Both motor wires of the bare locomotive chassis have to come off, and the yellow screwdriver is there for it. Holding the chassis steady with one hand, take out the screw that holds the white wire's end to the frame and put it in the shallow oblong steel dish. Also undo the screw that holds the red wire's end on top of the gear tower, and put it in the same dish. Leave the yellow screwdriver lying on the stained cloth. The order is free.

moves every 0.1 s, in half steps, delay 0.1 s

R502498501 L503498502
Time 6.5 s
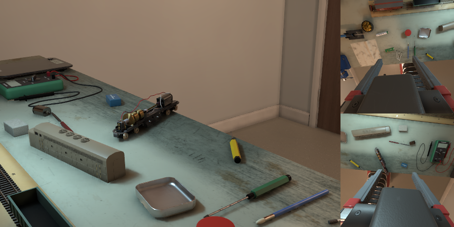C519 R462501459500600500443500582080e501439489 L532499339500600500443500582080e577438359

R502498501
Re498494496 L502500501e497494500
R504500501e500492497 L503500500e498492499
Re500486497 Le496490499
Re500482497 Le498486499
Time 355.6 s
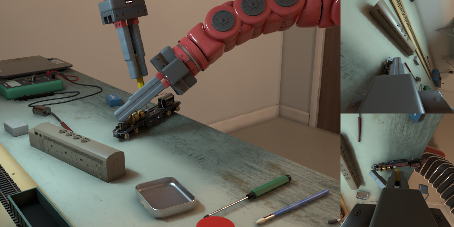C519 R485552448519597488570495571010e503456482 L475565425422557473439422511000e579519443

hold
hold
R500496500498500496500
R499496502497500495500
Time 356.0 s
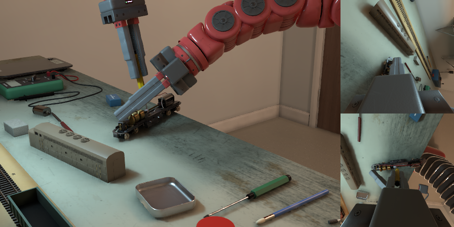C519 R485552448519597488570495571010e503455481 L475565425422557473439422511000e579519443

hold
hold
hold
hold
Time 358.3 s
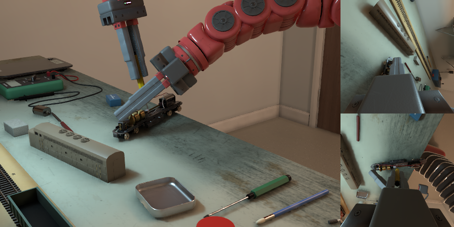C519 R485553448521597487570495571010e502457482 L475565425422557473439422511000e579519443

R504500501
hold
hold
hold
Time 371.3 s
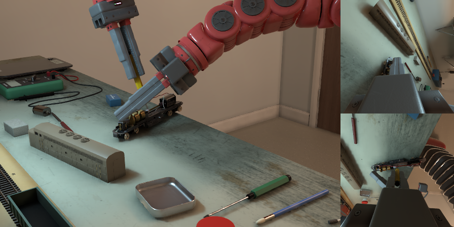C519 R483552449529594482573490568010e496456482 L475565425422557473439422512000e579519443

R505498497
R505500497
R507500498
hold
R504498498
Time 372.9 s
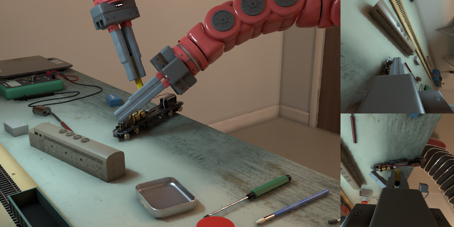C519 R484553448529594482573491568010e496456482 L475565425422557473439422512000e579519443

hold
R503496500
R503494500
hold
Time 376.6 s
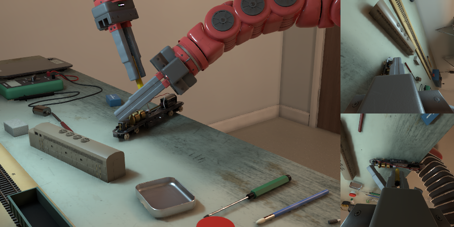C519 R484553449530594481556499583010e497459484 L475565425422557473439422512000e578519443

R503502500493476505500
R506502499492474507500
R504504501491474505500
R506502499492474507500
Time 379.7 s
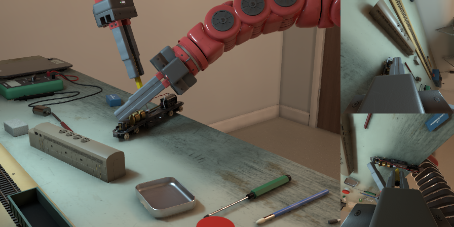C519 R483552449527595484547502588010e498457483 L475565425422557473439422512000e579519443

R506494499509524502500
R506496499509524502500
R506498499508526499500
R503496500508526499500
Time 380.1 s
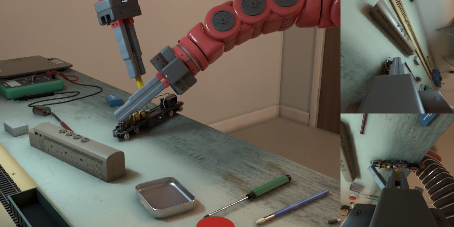C519 R484552448524596485559498581010e499454481 L475565425422557473439422512000e578519443

R504496498509524502500e506494489
R504496498509524502500
R507496498509524502500
hold
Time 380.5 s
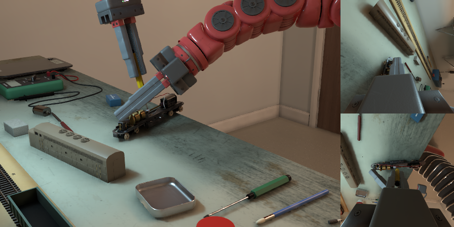C519 R484552448522597486569494572010e500452479 L475565425422557473439422512000e578519443

R504498498
hold
hold
hold
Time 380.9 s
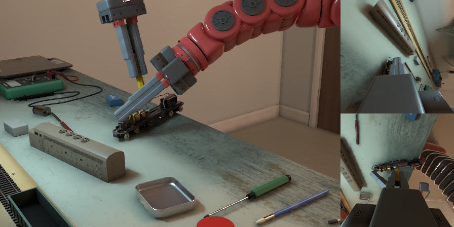C519 R484552448521597487574493566010e500451478 L475565425422557473439422512000e578519443

R507498498
R510500497
hold
hold
R504498498
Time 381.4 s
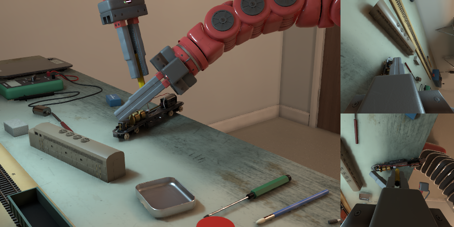C519 R485552448521597487574493567010e501451478 L475565425422557473439422512000e578519443

hold
hold
R504498498
R504500498
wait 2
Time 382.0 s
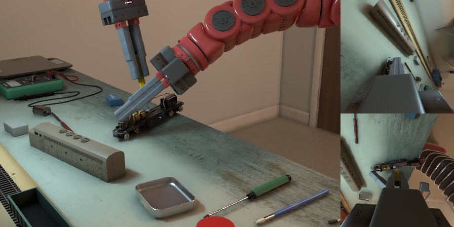C519 R485553448521597487574493567010e501452477 L475565425422557473439422512000e579519443

hold
hold
R502496497
hold
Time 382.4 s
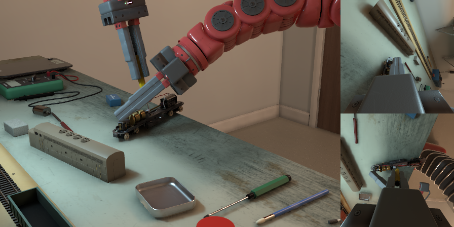C519 R485553447521597487574493567010e501452477 L475565425422557473439422512000e578519443

hold
R504496498
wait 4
R504498501
hold
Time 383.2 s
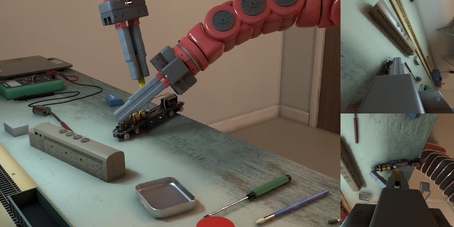C519 R485553447521597487574493567010e501451477 L475565425422557473439422512000e579519443

hold
hold
hold
hold
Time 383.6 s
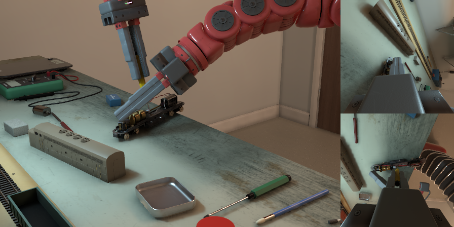C519 R485553447521597487574493567010e501452477 L475565425422557473439422512000e578519443

hold
R504498501
R504500501
R504502501
hold
R504504498
hold
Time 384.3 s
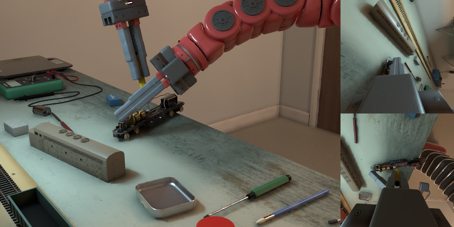C519 R485553448521597487574493566010e501452478 L475565425422557473439422512000e578519443

hold
hold
R506504499499492502500
R504504501496484502500
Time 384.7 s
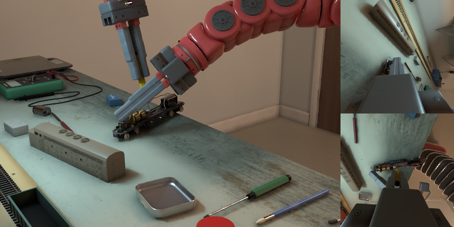C519 R485553448521597487574493566010e501452477 L475565425422557473439422512000e578519443

R506504499495476503500
R504504498495472503500
R506504499493472505500
R506504499493474505500
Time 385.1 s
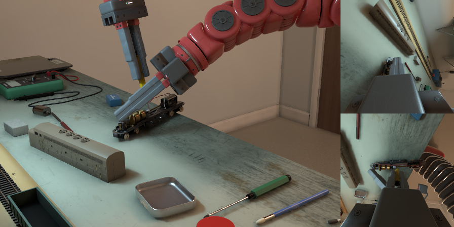C519 R485553448521597487567495574010e501453478 L475565425422557473439422512000e578519443

R506504499495480503500
hold
hold
hold
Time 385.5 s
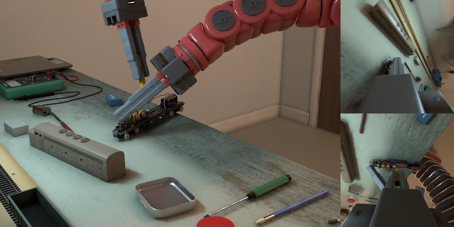C519 R486553448521597487557499582010e502453479 L475565425422557473439422512000e578519443

hold
R503504500497492500500
R503504500496482502500
R506504499495476503500
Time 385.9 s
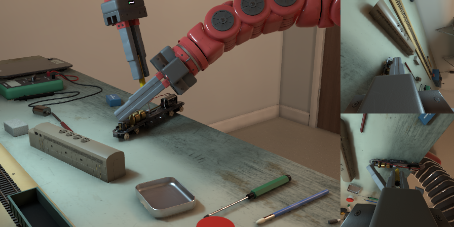C519 R485553448521597487555500583010e502454480 L475565425422557473439422512000e578519443

R504504498495472503500
R501500498495472503500
R501500498495474503500
R503500500495482503500
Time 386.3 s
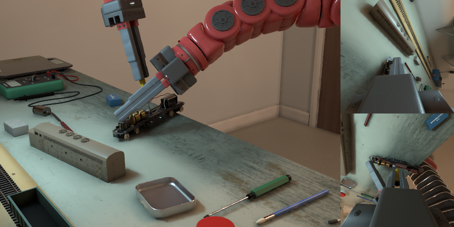C519 R486553448522597487542503591010e502455481 L475565425422557473439422512000e578519443

hold
hold
hold
hold
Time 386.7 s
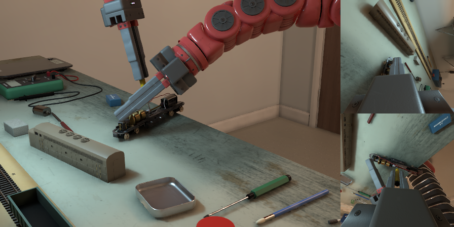C519 R486553448521597487537505593010e502456481 L475565425422557473439422512000e578519443

R503496500
R503494500
R502490501
R499490502
hold
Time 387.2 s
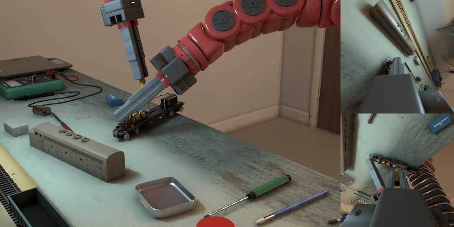C519 R485553448521597487537505593010e502455482 L475565425422557473439422512000e578519443

R502494501
hold
hold
R500496500
hold
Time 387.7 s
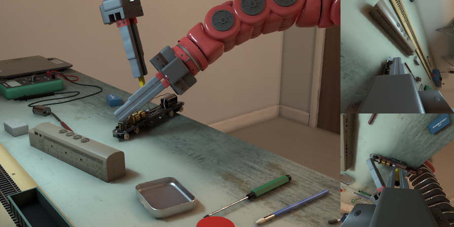C519 R485552448521597487537505593010e502455482 L475565425422557473439422512000e578519443

hold
R501498498
hold
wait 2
R503496500503506500500
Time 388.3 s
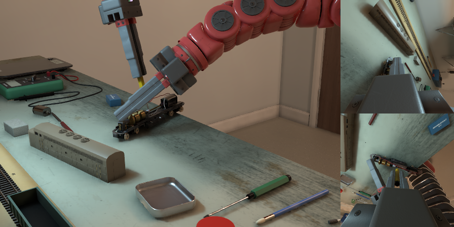C519 R485552448521597487537505593010e502455482 L475565425422557473439422512000e578519443

R504496498506514499500
R503496500506522499500
R503498500506524499500
R504498501506524499500
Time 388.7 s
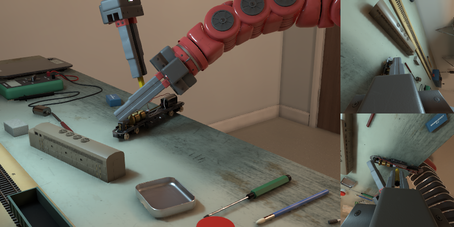C519 R485552448521597487544503590010e502454481 L475565425422557473439422512000e578519443

R503496500506524499500
R501496498506524499500
R501496498506526499500
R504496498506526499500
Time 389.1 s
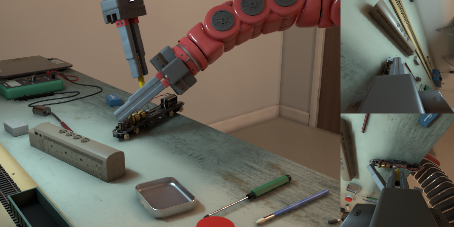C519 R485552448520597488556499583010e502453480 L475565425422557473439422512000e578519443

R504496498507526498500
R506496499507524498500
R503498500507524498500
R504496501506524499500
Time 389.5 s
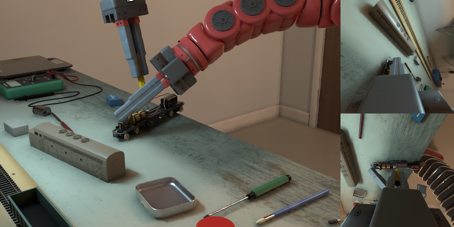C519 R485552448519597488567496574010e502451478 L475565425422557473439422512000e578519443

R503496500506524499500
hold
hold
hold
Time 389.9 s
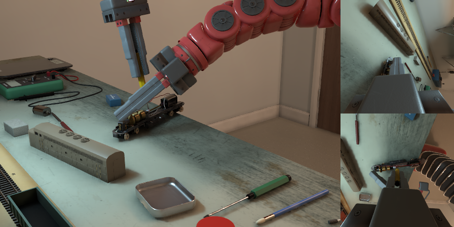C519 R485552448518598489575494566010e503449476 L475565425422557473439422512000e578519443

hold
R505500497
hold
R505500497
hold
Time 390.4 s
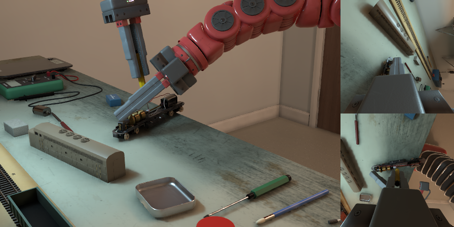C519 R485552447518598489575493565010e503450475 L475565425422557473439422512000e578519443

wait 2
R506498499500502500500
hold
R506500499
hold
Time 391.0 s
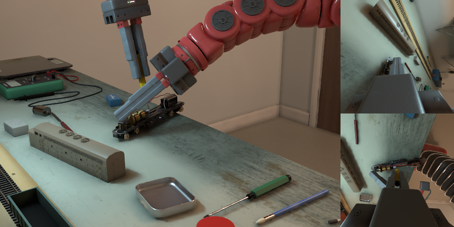C519 R486552447518598489576494565010e503450475 L475565425422557473439422512000e578519443

hold
hold
hold
hold
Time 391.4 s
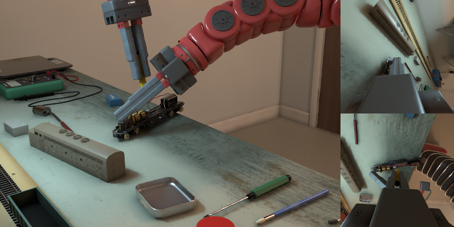C519 R486553447518598489576493565010e503450475 L475565425422557473439422512000e578519443

R504498498
R504500498
R504502498
hold
hold
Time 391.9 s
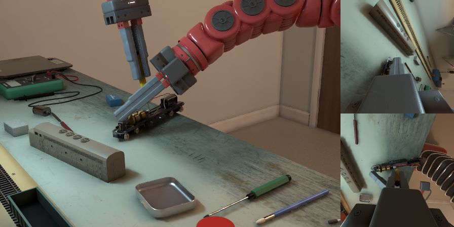C519 R486553447518598489576493565010e503450475 L475565425422557473439422512000e578519443

hold
R504502498499492502500
R504502498498486503500
R502502497496480502500
R502502497496480502500
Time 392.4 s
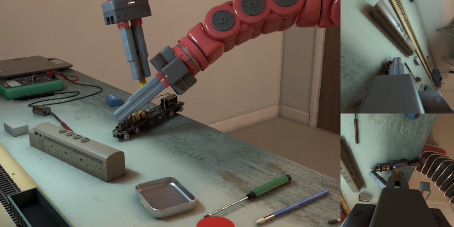C519 R486553447518598489574494567010e503450475 L475565425422557473439422512000e578519443

R502502497496480502500
R504502498495478503500
R504502498495478503500
R504502498495480503500
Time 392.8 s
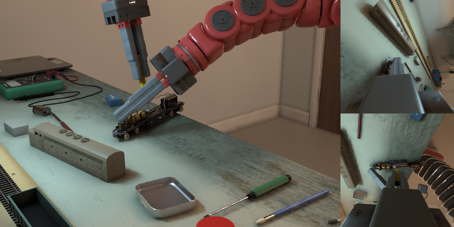C519 R486553447518598489566496575010e503451476 L475565425422557473439422512000e578519443

R502502497496486502500
hold
hold
R504502498499498502500
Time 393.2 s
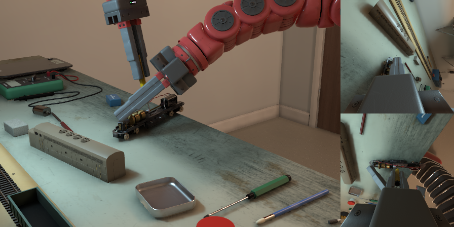C519 R486553447518598489559498581010e503452477 L475565425422557473439422512000e578519443

hold
hold
R502502497499492502500
R502502497496484502500
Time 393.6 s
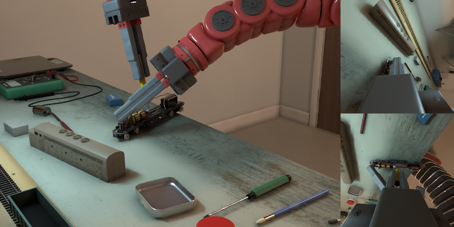C519 R486553447518598489558498581010e503452477 L475565425422557473439422512000e578519443

R502502497495478503500
R502502497495478503500
R502502497495476503500
R502502497495476503500
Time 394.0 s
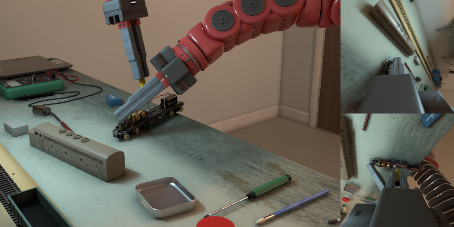C519 R486553447519598489550500586010e503453478 L475565425422557473439422512000e578519443

R504502498493476505500
R504502498493476505500e504514511
hold
hold
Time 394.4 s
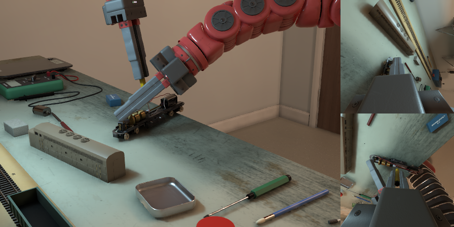C519 R486553447518598489537504593010e504454479 L475565425422557473439422512000e578519443

hold
hold
R502500497
R501496498
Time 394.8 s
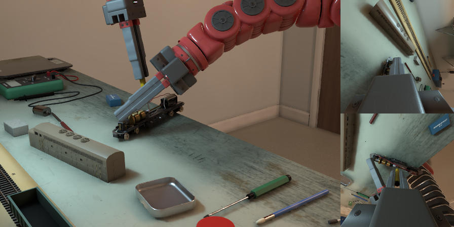C519 R486553447518598489535504594010e504454479 L475565425422557473439422512000e578519443

R501494498
R500492500
hold
hold
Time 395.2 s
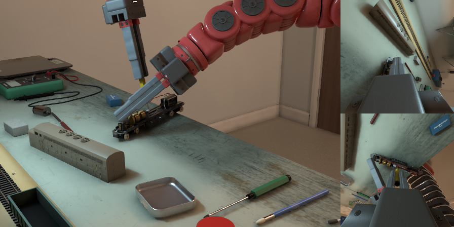C519 R486552447518598489535505594010e504454480 L475565425422557473439422512000e578519443

hold
hold
R502496501
R500496503
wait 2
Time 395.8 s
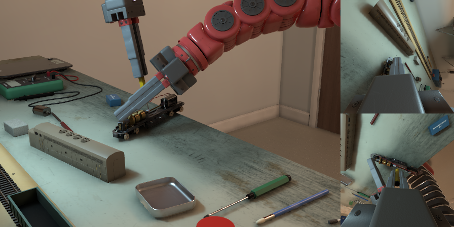C519 R485552447518598488535505594010e504454480 L475565425422557473439422512000e578519443

hold
hold
R501498498501506498500
R502498501502516497500
R500498500504522495500
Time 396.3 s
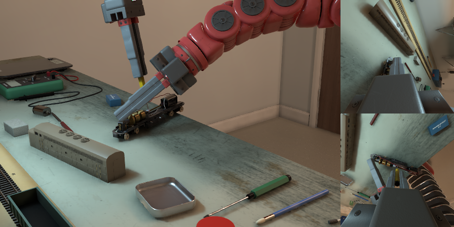C519 R485552447518598488536504593010e504454480 L475565425422557473439422512000e578519443

R500498503502524494500
R500496500502526494500
R500498500503526492500
R500496500505526494500
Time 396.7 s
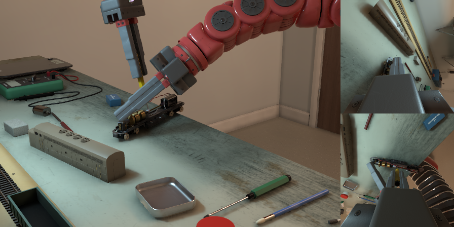C519 R485552448520597487549501587010e502453480 L475565425422557473439422512000e578519443

R501498498505526494500
R501496498504524495500
R500498500502524494500
R499498502503526492500
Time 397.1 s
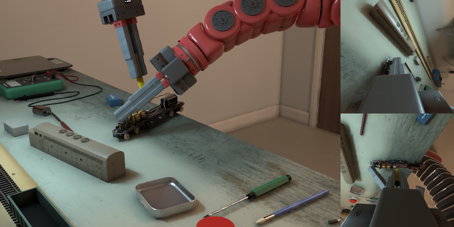C519 R484552448522597487561497579010e501453479 L475565425422557473439422512000e578519443

R500498503503526492500
R503498500505526494500
R502498501505524494500e492504501
hold
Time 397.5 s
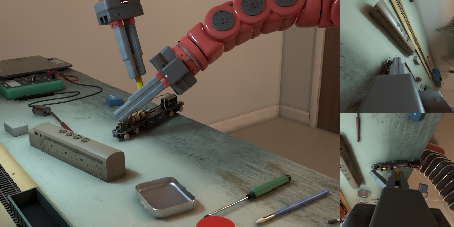C519 R484552448523596485572493569010e499452479 L475565425422557473439422512000e579519443

hold
R503498502500504500500
R503496502
hold
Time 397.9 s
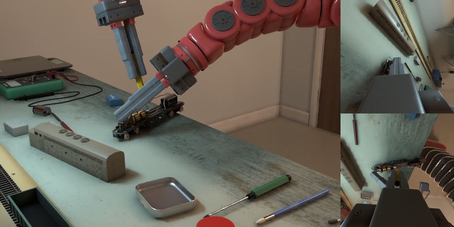C519 R484552448524596485575491565010e498453479 L475565425422557473439422512000e578519443

hold
hold
R505498497
R508500496
R508500496
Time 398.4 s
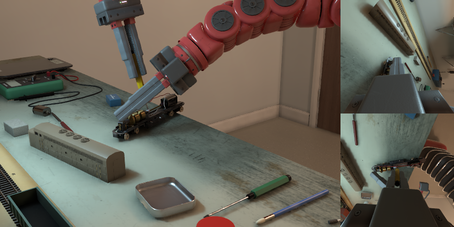C519 R484552448524596485576492565010e499453480 L475565425422557473439422512000e578519443

hold
R504498498
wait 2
R506496502
R506498505
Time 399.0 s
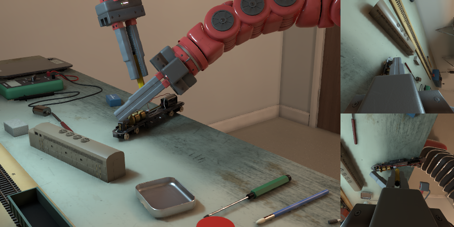C519 R485553448524596485576492565010e499453479 L475565425422557473439422512000e578519443

R506500505
R505502504
hold
hold
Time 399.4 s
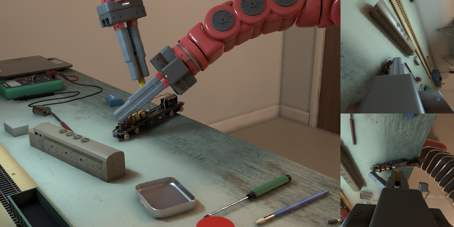C519 R485553448524596484576491565010e499453480 L475565425422557473439422512000e578519443

hold
R503500500
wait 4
R502500497
hold
hold
hold
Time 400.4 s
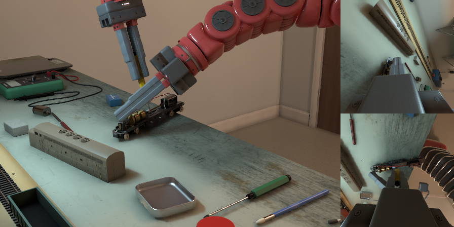C519 R485553448524596485575491565010e499453480 L475565425422557473439422512000e578519443

hold
R502500497
R501500496
hold
R501500496500500500500
hold
